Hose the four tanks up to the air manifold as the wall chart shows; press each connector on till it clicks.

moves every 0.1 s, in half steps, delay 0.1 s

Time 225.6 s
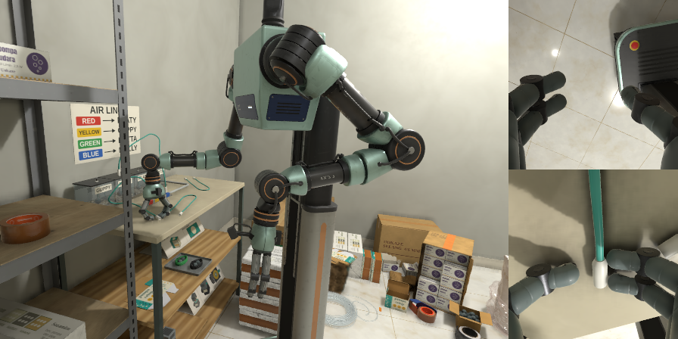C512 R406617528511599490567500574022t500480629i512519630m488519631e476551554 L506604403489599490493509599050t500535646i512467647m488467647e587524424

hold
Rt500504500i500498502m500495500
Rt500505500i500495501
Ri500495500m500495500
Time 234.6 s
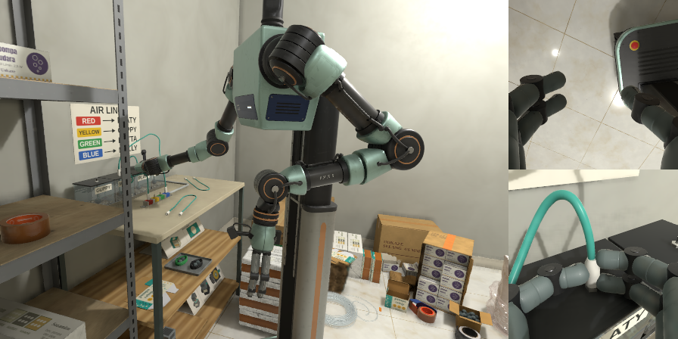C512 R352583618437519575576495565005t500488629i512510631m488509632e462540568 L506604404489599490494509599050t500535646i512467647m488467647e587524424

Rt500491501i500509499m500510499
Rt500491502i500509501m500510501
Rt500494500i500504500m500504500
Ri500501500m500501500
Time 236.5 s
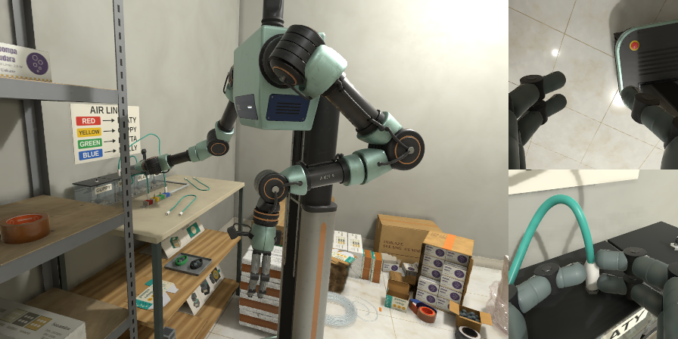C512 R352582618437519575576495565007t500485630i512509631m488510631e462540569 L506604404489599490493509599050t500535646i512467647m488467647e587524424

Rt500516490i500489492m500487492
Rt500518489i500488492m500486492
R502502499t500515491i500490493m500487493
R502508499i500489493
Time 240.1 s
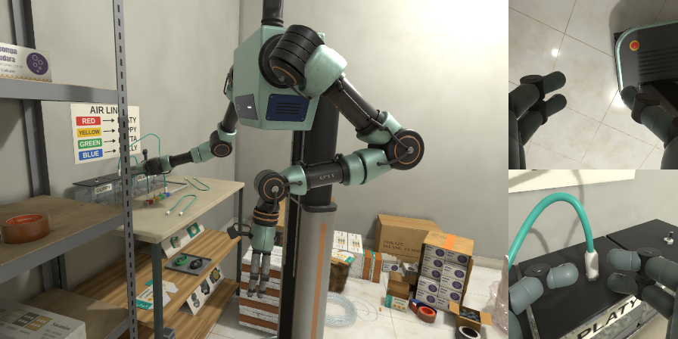C512 R356581613437518576576495565023t500479630i512519631m488519631e466541569 L506604404489599490493509599050t500535646i512467647m488467647e587524424

R571490414501502502500
R573488413
R574490411
R574492411501500504500
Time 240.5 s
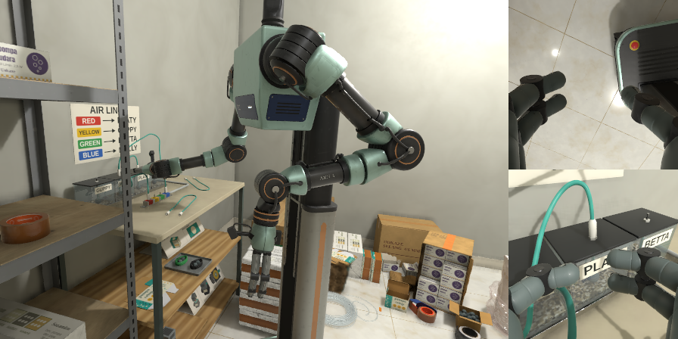C512 R371580594438518576577495564022t500480629i512519631m488519631e480546566 L506604404489599490493509599050t500535646i512467647m488467647e587524424

R573494410501498507500
R571494414503496510500
R574496417510492512500
R574498427522488513500
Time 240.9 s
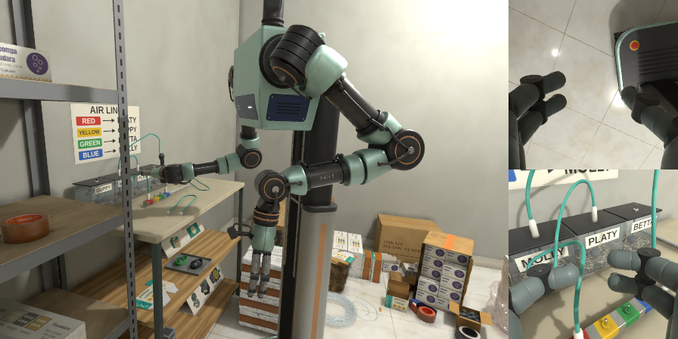C512 R388578575435513575575498566022t500480629i512519631m488519631e497551556 L506604404489599490493509599050t500535646i512467647m488467647e587524424

R563494450539480509500
R548490470555472503500
R531484481561470501500
R517478483562468503500
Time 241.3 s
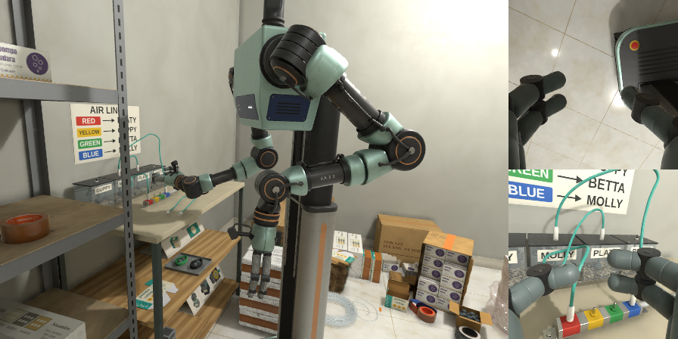C512 R400576564424488563564479574022t500480629i512519631m488519631e513550547 L506604403489599490493509599050t500535646i512467647m488467647e587524424

R508474478562468503500
R504472473561468504500
R503472466560466507500
R502474459560464507500
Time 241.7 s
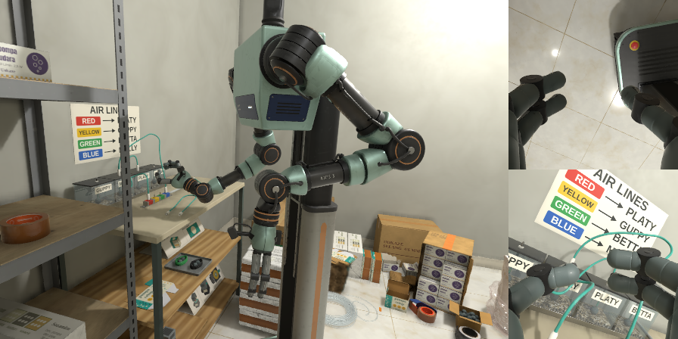C512 R402569558412463531547446570022t500480629i512519631m488519631e516547556 L506604404489599490493509599050t500535646i512467647m488467647e587524424

R503478453557462509500
R506482451556462511500
R507486447556462511500
R511490444557460512500
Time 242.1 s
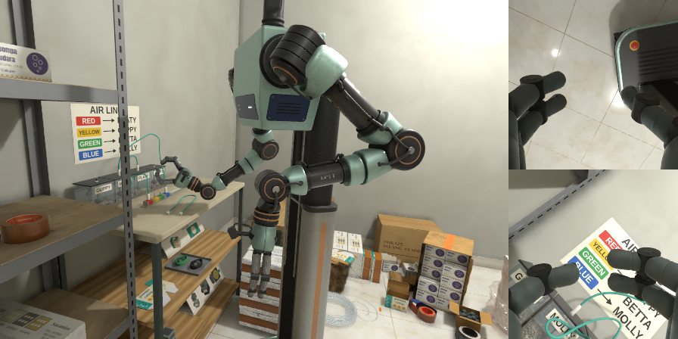C512 R403565547413453487534421551022t500480629i512519631m488519631e514543567 L506604404489599490493509599050t500535646i512467647m488467647e587524424

R516496445556458513500
R519502445554458515500
R523508449553458516500
R527512451553456516500
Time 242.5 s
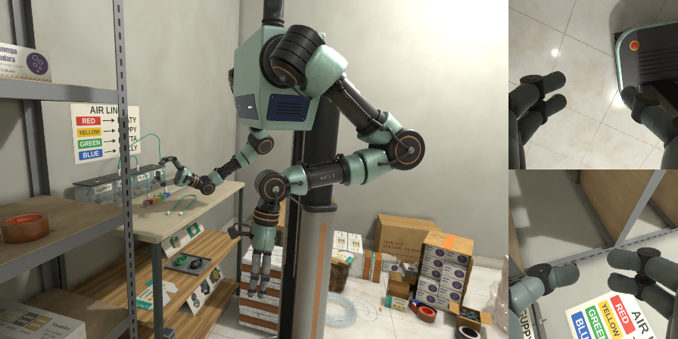C512 R407565534428460443531408525022t500480629i512519631m488519631e509538577 L506604404489599490493509599050t500535646i512467647m488467647e587524424

R529518457551458517500
R532522463551458520500
R534526472552456519500
R533528477552456519500
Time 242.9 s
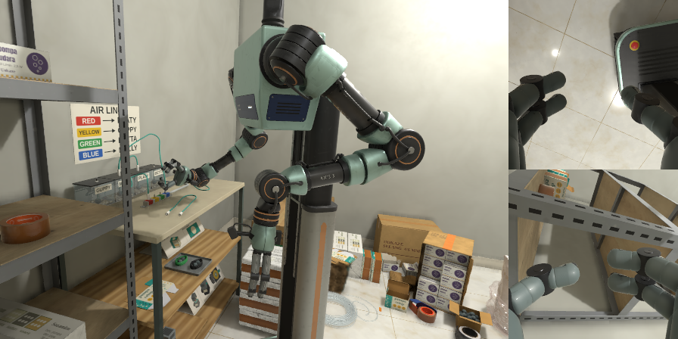C512 R414570524456481412540408500022t500480629i512519631m488519631e503533585 L506604404489599490494509599050t500535646i512467647m488467647e587524424

R532534486551456520500
R532536494549456521500
R529538504549456521500
R527538511551458523500
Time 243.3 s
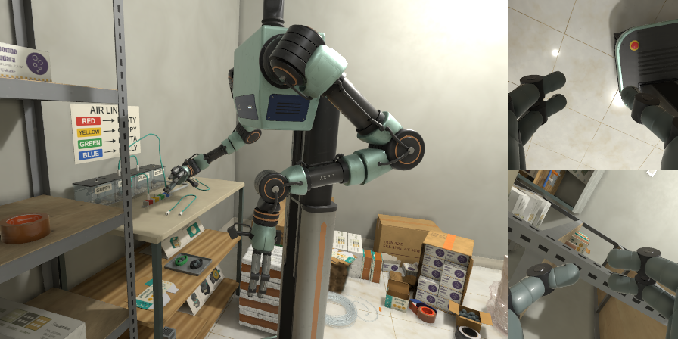C512 R422579522488513402557420482022t500480629i512519631m488519631e495528591 L506604404489599490493509599050t500535646i512467647m488467647e587524424

R524540519552458524500
R518538524551460523500
R513538531550460526500
R508538535552460527500
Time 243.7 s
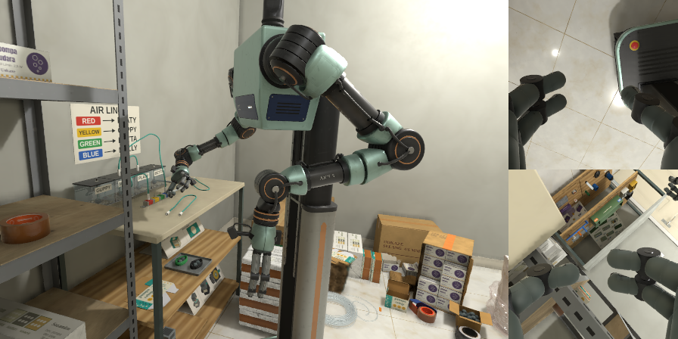C512 R428589527512549414576440476022t500480629i512519631m488519631e489523595 L506604404489599490493509599050t500535646i512467647m488467647e587524424

R502536537550462528500
R498534538550462528500
R494532536550466531500
R493532535551468533500
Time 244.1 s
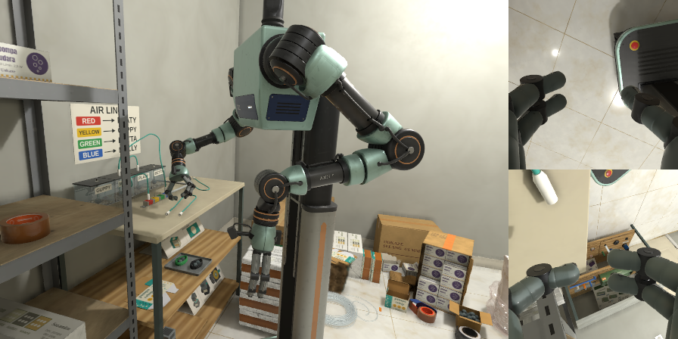C512 R428598536518581444593467483022t500480629i512519631m488519631e485521597 L506604404489599490493509599050t500535646i512467647m488467647e587524424

R495532528550472534500
R497530521545478532500
R499522514535486526500
R501514507523492518500
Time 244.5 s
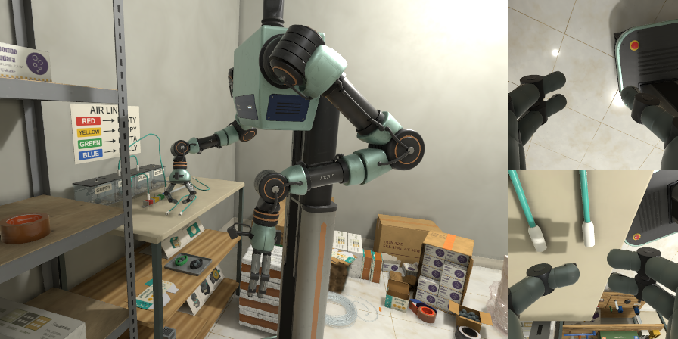C512 R426605543504597477600495495022t500480629i512519631m488519631e490526593 L506604404489599490493509599050t500535646i512467647m488467647e587524424

R503506503511498509500
hold
hold
hold
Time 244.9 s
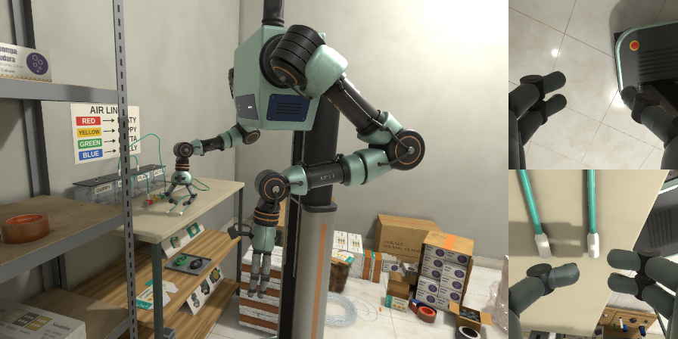C512 R426606544498599484600501497022t500480629i512519631m488519631e494528591 L506604404489599490493509599050t500535646i512467647m488467647e587524424

hold
hold
R500502497
hold
hold
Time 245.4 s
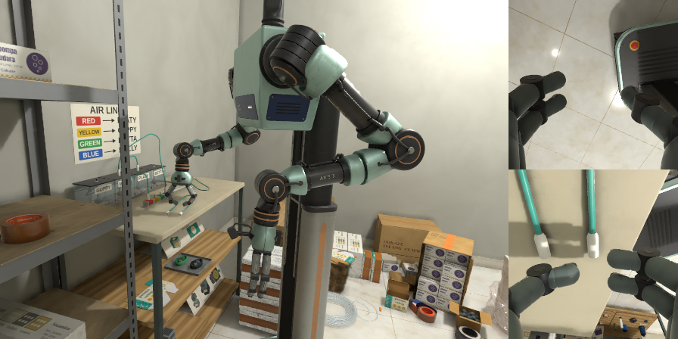C512 R426607543499599484600501497022t500480629i512519631m488519631e494529590 L506604404489599490493509599050t500535646i512467647m488467647e587524424

hold
R500508500
R501522502
R501532502500502500500
R501536502
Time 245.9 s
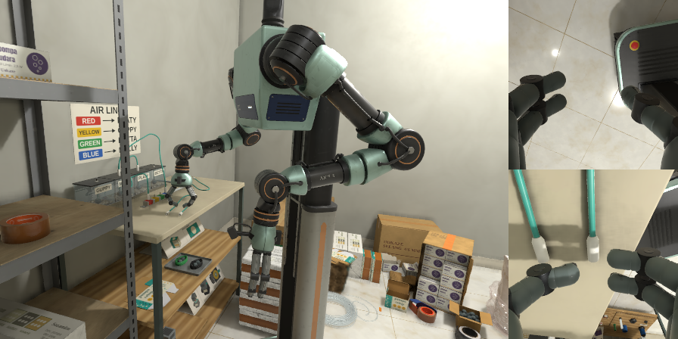C512 R427609544499599484600501497022t500480629i512519631m488519631e495531589 L506604404489599490494509599050t500535646i512467647m488467647e587524424

R503534500
R502524499
R500514500
R500510500
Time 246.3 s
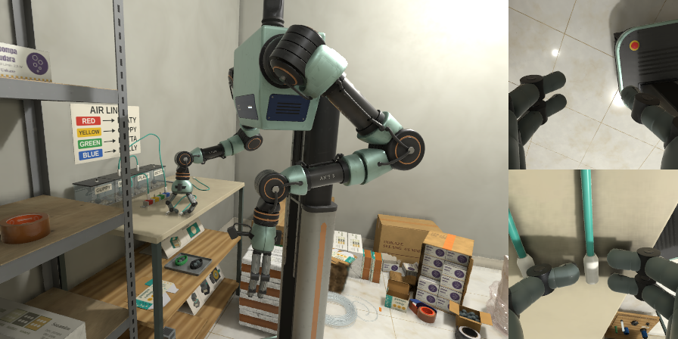C512 R427616544499599484600501496022t500480629i512519631m488519631e497535584 L506604404489599490494509599050t500535646i512467647m488467647e587524424

hold
hold
R497504500t500504500i500497501m500495500
Ri500496501
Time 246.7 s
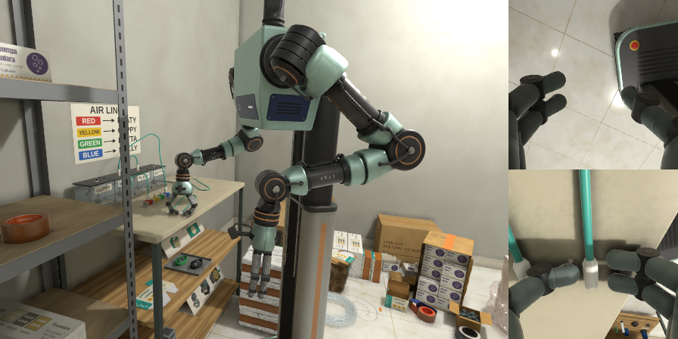C512 R427617544499599484600501496022t500480629i512518629m488519631e497536583 L506604404489599490494509599050t500535646i512467647m488467647e587524424

Rt500504500m500495500
R500502500t500503500i500497502m500495500
Rt500503500i500497502m500495500
Rt500503500i500497502m500495500
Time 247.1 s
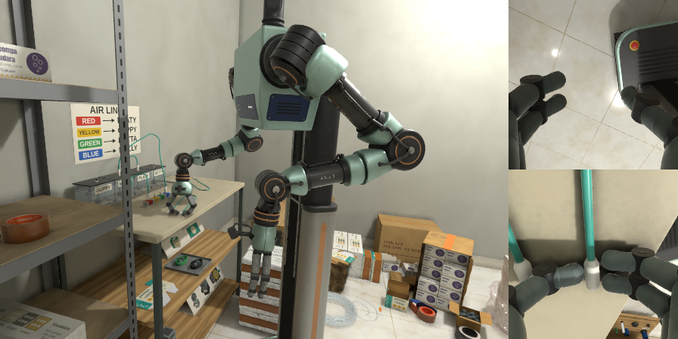C512 R427618544499599484600501496013t500484629i512514629m488514631e497536582 L506604404489599490493509599050t500535646i512467647m488467647e587524424

Rt500504500i500497502m500494500
Rt500498500i500497501m500500499
Rt500503498i500499500m500496498
Rt500511493i500493497m500490494
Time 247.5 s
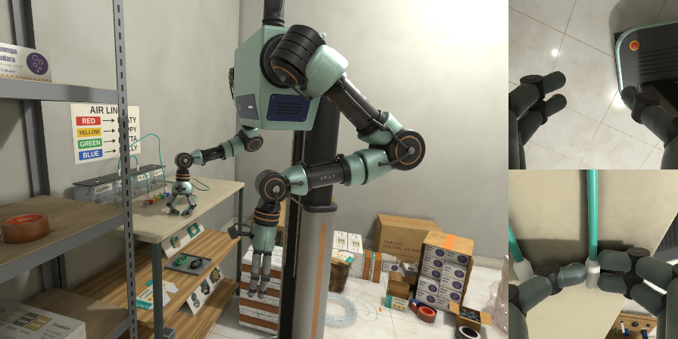C512 R427617544499599484600501496008t500486630i512511630m488510632e497536583 L506604404489599490493509599050t500535646i512467647m488467647e587524424

Rt500518487i500488493m500485490
Rt500520486i500485492m500483489
hold
hold
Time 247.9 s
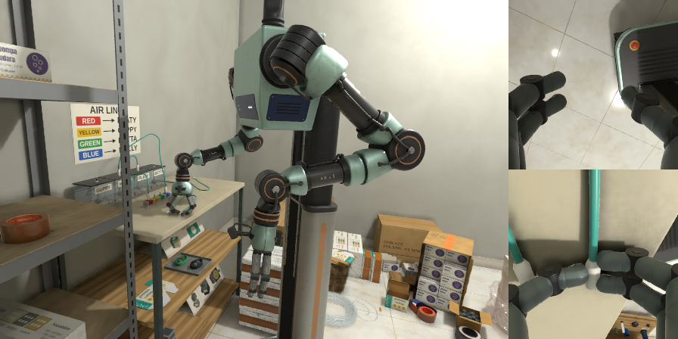C512 R427618544499599484600501496005t500488628i512511629m488509630e497536582 L506604404489599490493509599050t500535646i512467647m488467647e587524424

Ri500485492m500482489
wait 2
R498478501498486507500
R497454503495470512500
R490444503495454519500t500517489i500487493m500484491
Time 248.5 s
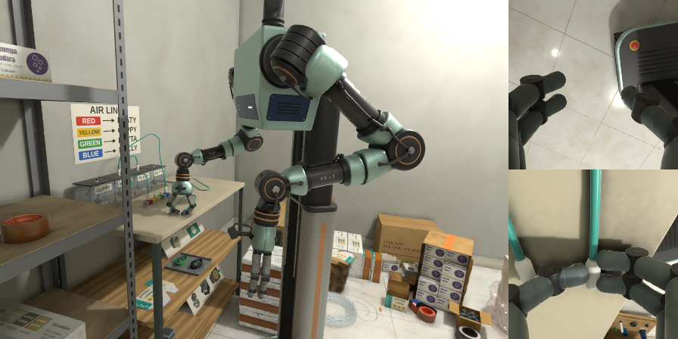C512 R427616544497599484600503500004t500488629i512510629m488509631e497534585 L506604404489599490493509599050t500535646i512467647m488467647e587524424

R480448507498444528500t500514491i500489494m500486492
R468460514501442533500
R458474522506442535500t500515489i500488493m500485491
R451486528505446537500t500515490i500488494
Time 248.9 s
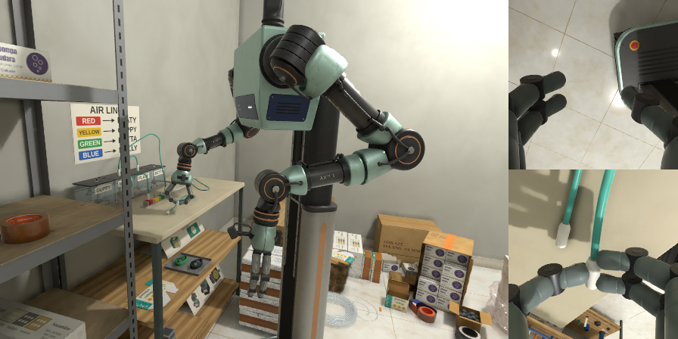C512 R422605546486597479590522538004t500488629i512510630m488509631e493520598 L506604404489599490493509599050t500535646i512467647m488467647e587524424

R447496534506448542500m500486492
R447500537509452545500
R447502537507456549500m500485491
R453500534507462552500t500517488i500486492m500484490
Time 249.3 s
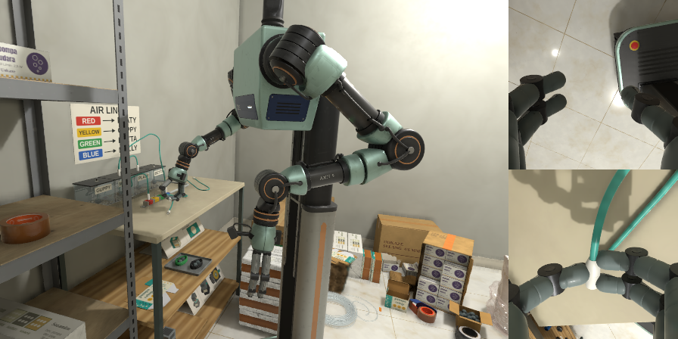C512 R410604553466590475558541570004t500488629i512510630m488509631e489510603 L506604404489599490493509599050t500535646i512467647m488467647e587524424

R457500533509466555500t500516489i500488493m500485491
R465496530510476549500t500517488i500486492m500484490
R473494528510484543500t500519486i500484491m500482489
R481494524511490538500i500485491
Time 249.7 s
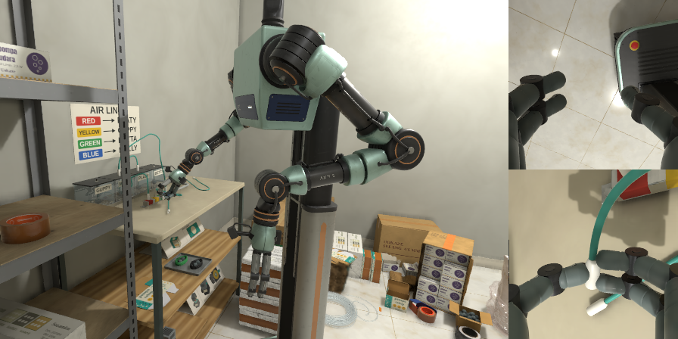C512 R400603561441574468520551583004t500488629i512510630m488509631e491510603 L506604404489599490493509599050t500535646i512467647m488467647e587524424

R485494520510494531500t500516489i500488493m500485491
R491496511505496522500t500515490i500488494m500486492
R494496505503498513500
R496496508505502509500
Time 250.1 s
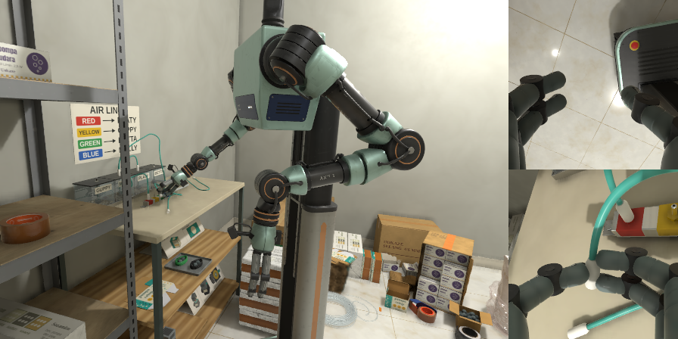C512 R396602565427561469503549587004t500488629i512510630m488509631e495513601 L506604404489599490494509599050t500535646i512467647m488467647e587524424

R496496508506502510500e507506496 Le500500500
R497496505505500512500
R493492514509500516500
R491486521513502525500
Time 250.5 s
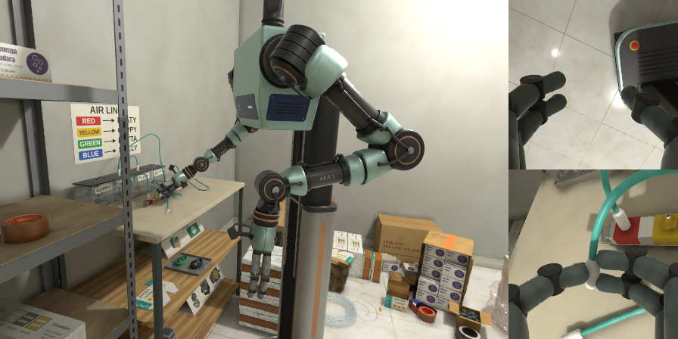C512 R395601567422556471500546589004t500488629i512510630m488509631e497515600 L506605404489599490493509599050t500535646i512467647m488467647e587524424

R489486527518506534500
R489484533526510541500
R485486538535516541500
R482488541539524540500
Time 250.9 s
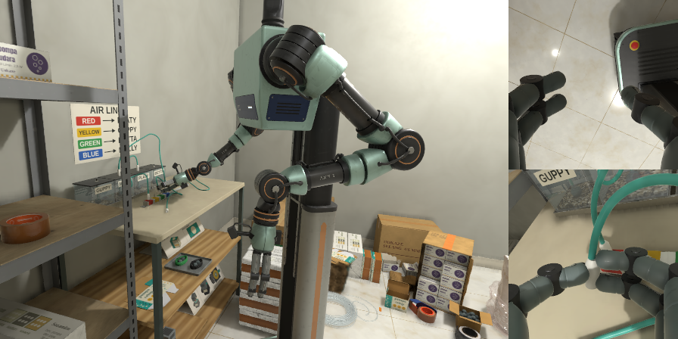C512 R392598573410539481494532595004t500488629i512510630m488509631e501520596 L506604404489599490494509599050t500535646i512467647m488467647e587524424

R476498536542532535500
R468514527541536523500t500517488i500487492m500484490
R469522516533534514500t500519487i500485491m500483489
R475522505522524505500t500517488i500487492m500484490
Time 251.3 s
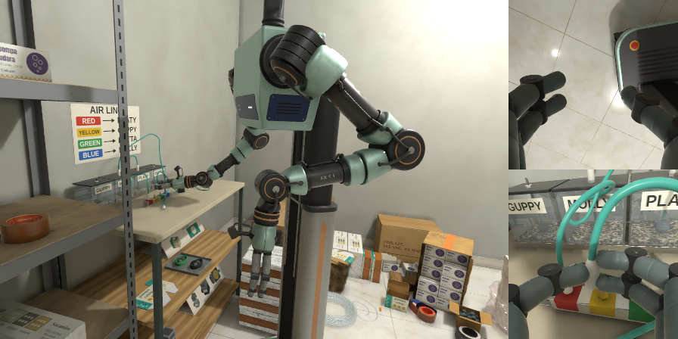C512 R387598582402517511511502599004t500488629i512510630m488509631e503535582 L506604404489599490493510599050t500535646i512467647m488467647e587524424

R484514500512514498500
R493504498504506499500t500515490i500488494m500486492
R500500500i500488493
hold
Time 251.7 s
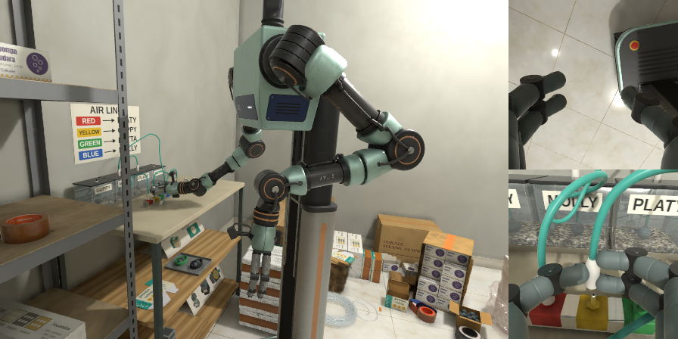C512 R383601584404513524523492597004t500488629i512510630m488509631e500542574 L506604404489599490493509599050t500535646i512467647m488467647e587524424

hold
hold
hold
R499498498
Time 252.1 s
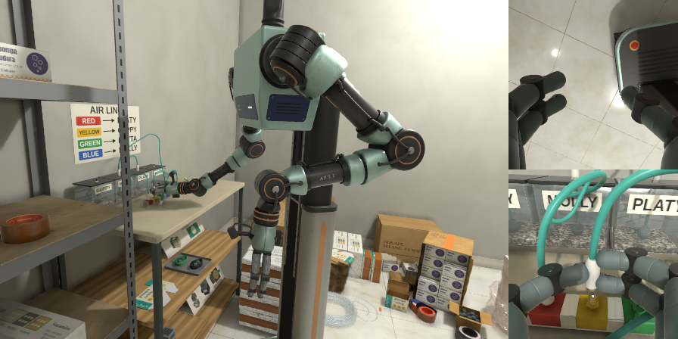C512 R383601584404513524523492597004t500488630i512510630m488509631e500542574 L506604404489599490493509599050t500535646i512467647m488467647e587524424

R498496501
hold
hold
R500500497
hold
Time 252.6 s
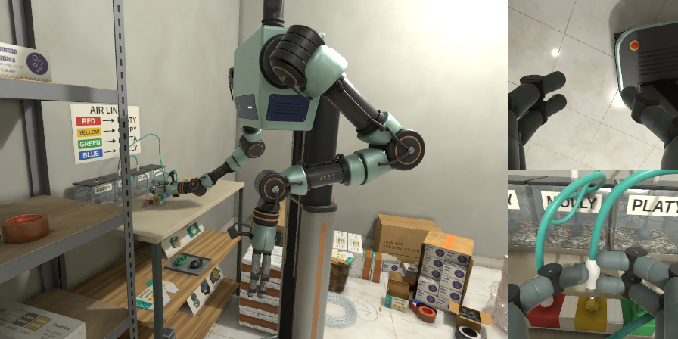C512 R383601584404513524523492597004t500488630i512510630m488509631e500542574 L506604404489599490493509599050t500535646i512467647m488467647e587524424

R502502499
R504506499502500499500
R504508499503500500500
R504510499
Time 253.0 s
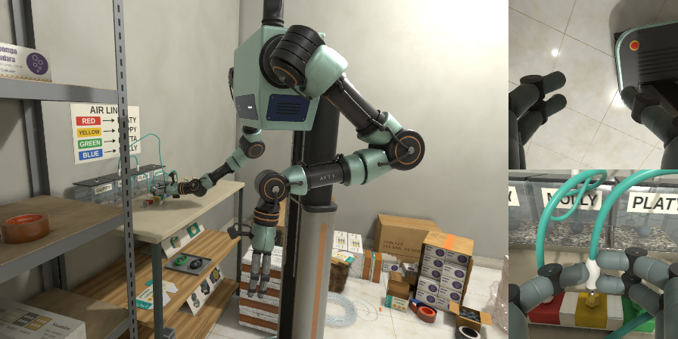C512 R383602584404513524523491597004t500488630i512510630m488509631e500542574 L506604404489599490493509599050t500535646i512467647m488467647e587524424

R502512499
R502512499
R500510500
R499508498
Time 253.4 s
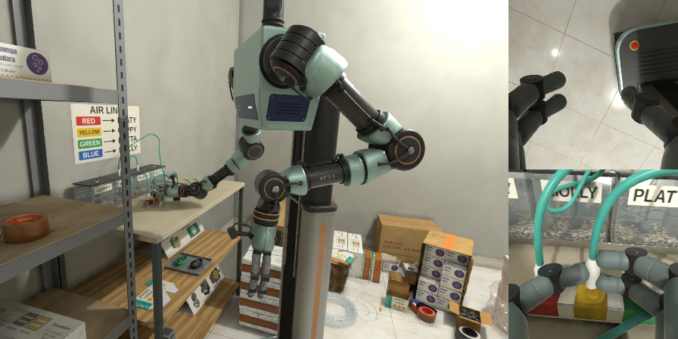C512 R384605584404512524523491597004t500488630i512510630m488509632e499544572 L506604404489599490494509599050t500535646i512467647m488467647e587524424

Rt500517488i500486492m500484490
Rt500519487i500485491m500482489
Rt500520484i500483489m500481487
hold
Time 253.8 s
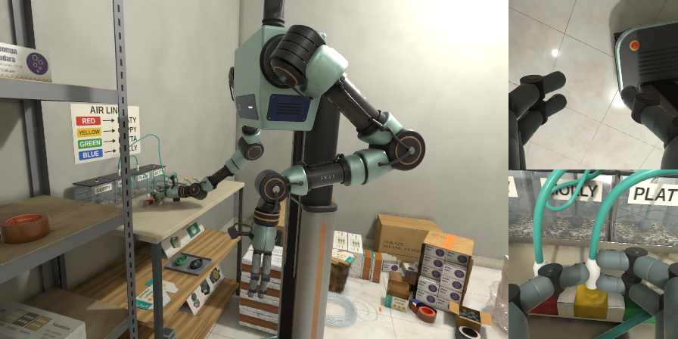C512 R384605584404512524523491597004t500488629i512510630m488509632e498544571 L506604404489599490494509599050t500535646i512467647m488467647e587524424

hold
R500510500t500520485
R502516499
R502518499
R500522500500500497500
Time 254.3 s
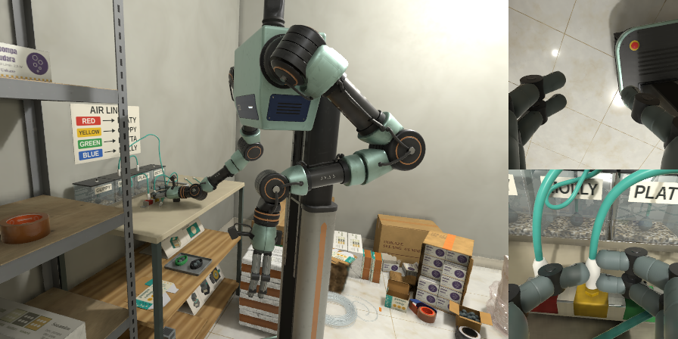C512 R384606584404512524523491597004t500489629i512510630m488509632e498545570 L506604404489599490493509599050t500535646i512467647m488467647e587524424

R500526500
R500524500
R502526499
R502524499
